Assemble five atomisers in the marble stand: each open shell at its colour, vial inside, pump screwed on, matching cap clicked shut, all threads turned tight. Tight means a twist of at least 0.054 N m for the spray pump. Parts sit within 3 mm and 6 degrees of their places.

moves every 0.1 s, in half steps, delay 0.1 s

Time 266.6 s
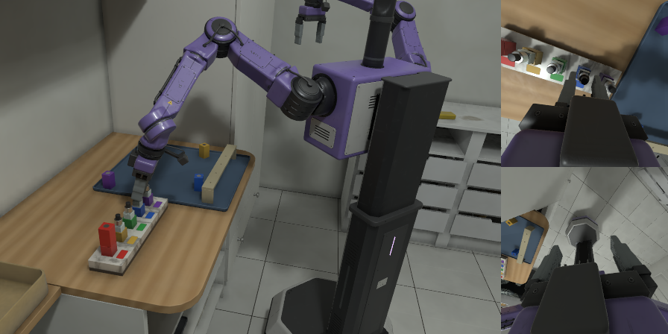C528 R560580657500600500584500554094e640550651 L430658493478598500499499600031e479563555

L500492500502480464500
L500494500502472470500
L502496499503440482500e490514493
L500498500502406491500
L500500500501378498500e497508503
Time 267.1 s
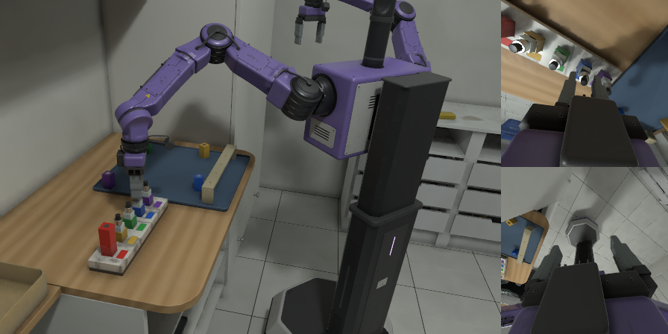C528 R560580657500600500584500554094e640550651 L430657493499600500482500598031e477565553

L500500500500368500500
L502500499501364502500e499506502
L500500500501364502500
L500500500501362502500e499506502
L500500500500362500500
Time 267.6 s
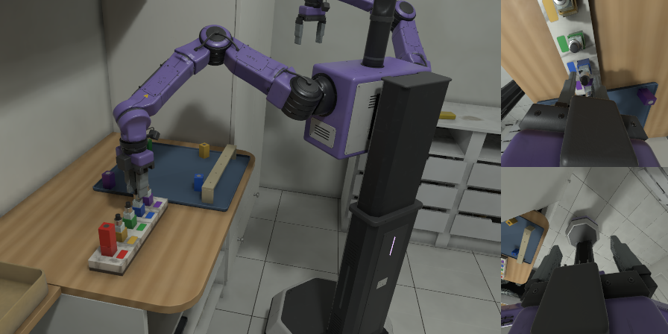C528 R560580657500600500584500554094e640550651 L430657493500600500409500541032e477567553

L500500500500362500500e499504502
L500500500500364500500
L500500500500364500500e501502504
L500498500500364500500
L502498499500362500500e501504504
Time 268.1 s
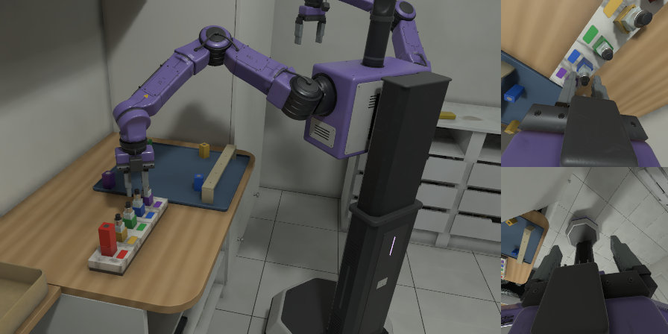C528 R560580657500600500584500554094e640549651 L430657493500600500409500459032e477567553

L500498500500362500500
L502500499500362500500e499506504
L500500500500364500500
L500500500500364500500
L500500500500376500500e501502502
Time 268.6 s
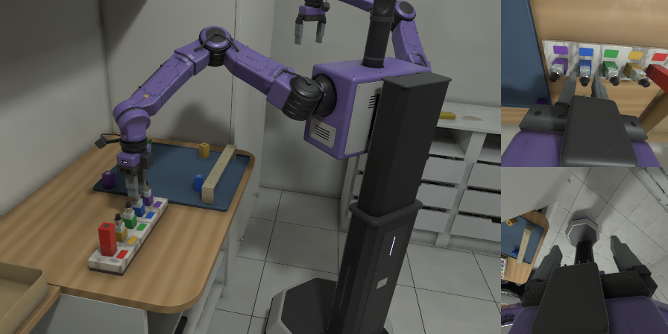C528 R560580657500600500584500554094e640549651 L430657493500600500488500401032e477567553

L500500500500412500500
hold
hold
hold
hold
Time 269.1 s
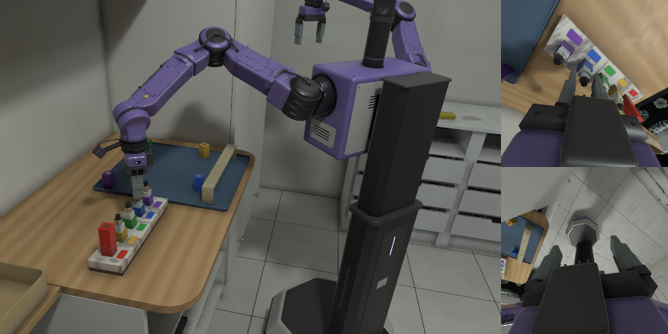C528 R560580657500600500584500554094e640550651 L430657493500600500535500407031e477568554

L501510502
L501518502500500500479
L501520502
hold
hold
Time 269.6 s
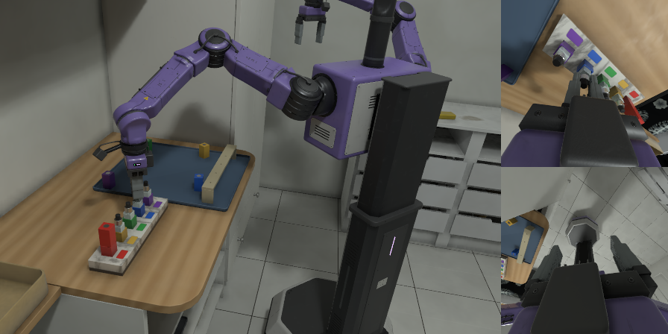C528 R560580657500600500584500554094e640550651 L430659493500600500536500407018e476568553

L500508500500508500500
L498508501500546500500
L498508501500590500500e499504502
L498508501500626500500e499504502
L500508500500644500500e499506502
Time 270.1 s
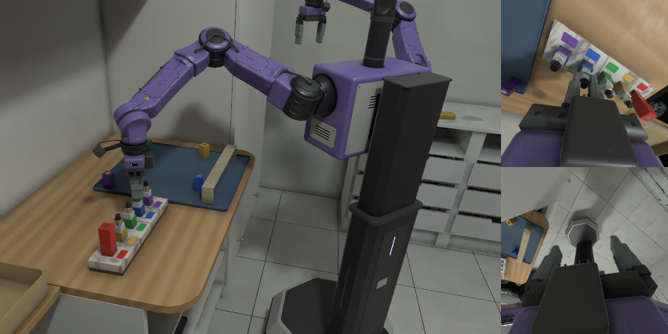C528 R560580657500600500584500554094e640549651 L430659493500600500500500400018e476569554

L500508500500650500500e499500498
L501508502499650498500e499502498
L501508502499650498500e500500500
L501508502499650498500e498502499
L500508500501652498500e497502497
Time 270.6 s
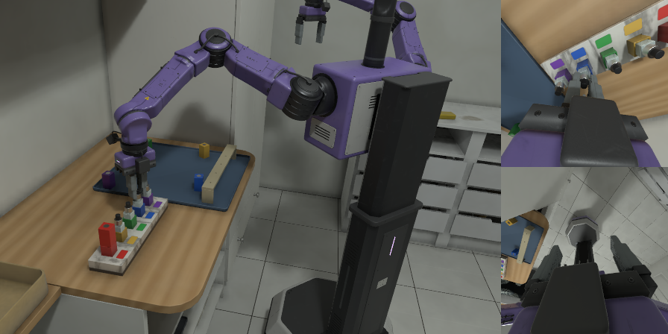C528 R560580657500600500584500554094e640550651 L430659493499600499415499447018e476568554

L500510500501652498500e497502497
L500510500501652498500e499500496
L500508500502650499500e499502498
L501508502500650500500e499502498
L501508502500650500500e499500498
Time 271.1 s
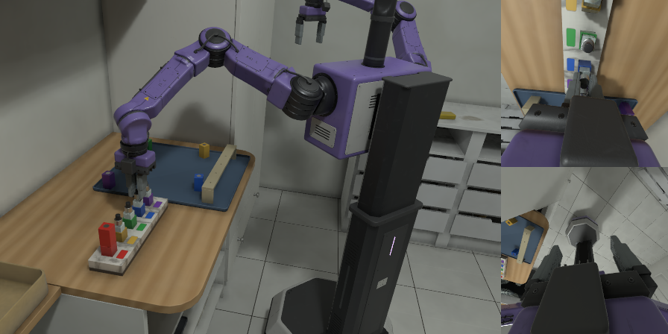C528 R560580657500600500584500554094e640550651 L430659493499600500411499545018e476568553

L501508502499652498500e499500498
L500508500499652498500e497502497
L500508500499652498500e497502497
L500508500499650498500e497502497
L501508502500650500500e499500496
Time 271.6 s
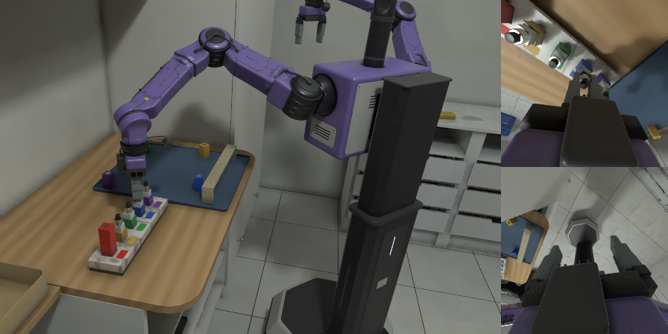C528 R560580657500600500584500554094e640549651 L430659493499600500492500600018e476568553

L501508502500650500500e499500498
L501508502499652498500e499500496
L500508500499652498500e499500496
L500508500499652498500e499500496
L500508500501650498500e499500496
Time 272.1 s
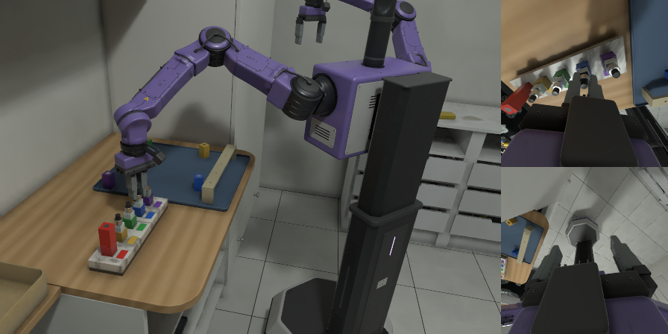C528 R560580657500600500584500554094e640550651 L430659493500600500581501559018e476567553

L500508500502650499500e499498496
L500508500500650500500e499498496
L500508500500650500500e499498496
L500508500500644500510e499498498
L500508500499606498508
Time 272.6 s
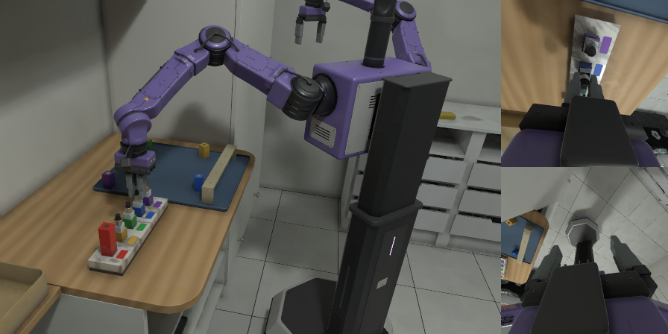C528 R560580657500600500584500554094e640550651 L430660493499600500593500463028e476567552

L500506500500562500500
L500500500
hold
hold
hold
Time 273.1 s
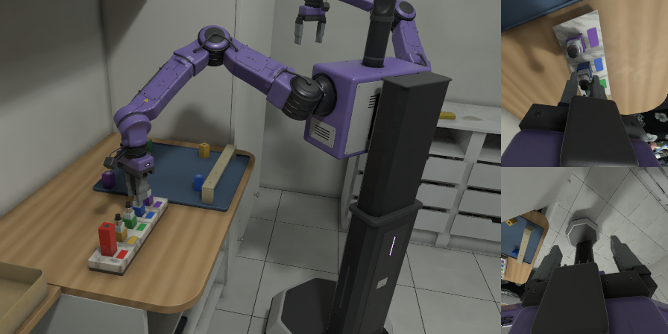C528 R560580657500600500584500554094e640549651 L430660493499600500579500439026e476567552

hold
L500500500500454500500
L500500500500408500500e498506501
L500500500500370500500
L500500500500356500500e499508504
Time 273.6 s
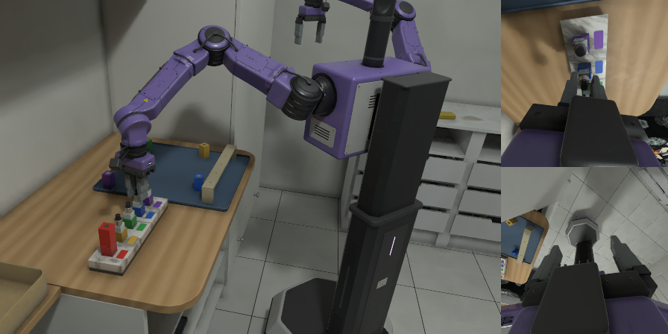C528 R560580657500600500584500554094e640550651 L430660493500600500596500472026e476567552

L500500500500352500500
L500500500500350500500e499506504
L500500500500350500500
L500500500500350500500e499506502
L500500500500352500500
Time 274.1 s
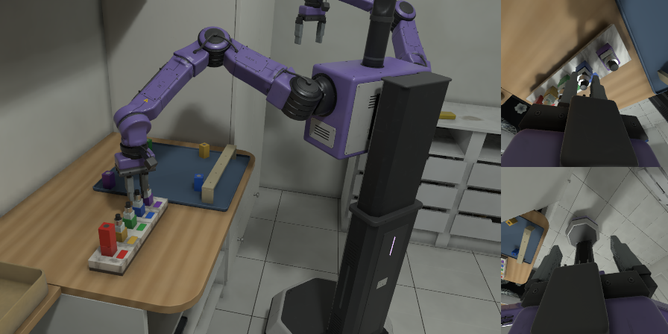C528 R560580657500600500584500554094e640549651 L430660493500600500575500567026e476568553

L500500500500352500500e499506502
L500500500500352500500
L500500500500350500500e499506502
L502500499501350502500
L502500499501350502500e499504502
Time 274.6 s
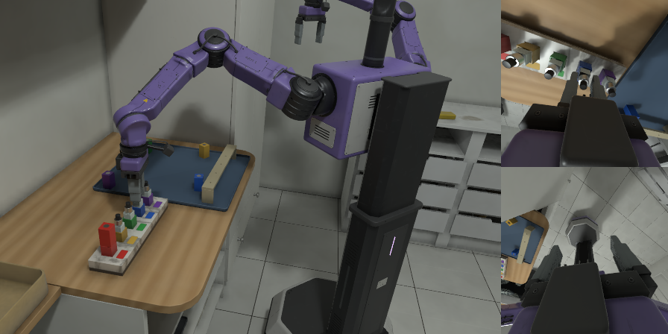C528 R560580657500600500584500554094e640550651 L430660493500600500482500598026e476568553

L502500499501350502500
L500500500500350500500e499504502
L500500500500350500500
L500500500500352500500e499506502
L500498500500352500500
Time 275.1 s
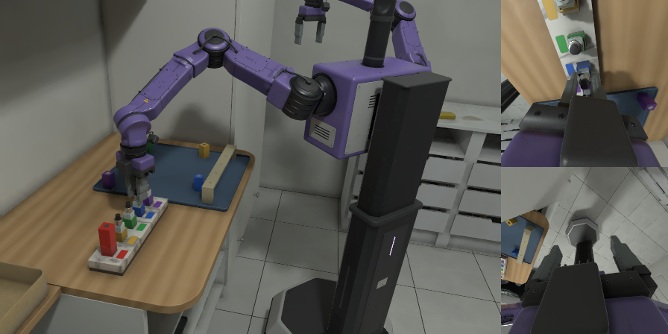C528 R560580657500600500584500554094e640549651 L430660493500600500407500536026e476568553

L500500500500352500500e501504502
L500498500501350502500
L500500500501350502500e501502502
L500498500501350502500
L500500500500350500500e499504504
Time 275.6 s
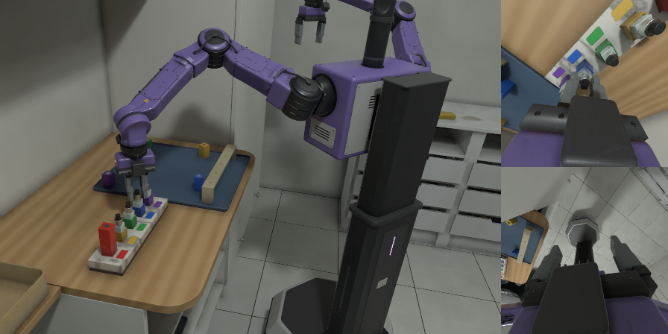C528 R560580657500600500584500554094e640550651 L430660493500600500415500448026e476569553

L500500500500350500500
L500500500500352500500e499506504
L500500500500352500500
L500500500500358500500e501504502
L500500500500396500500
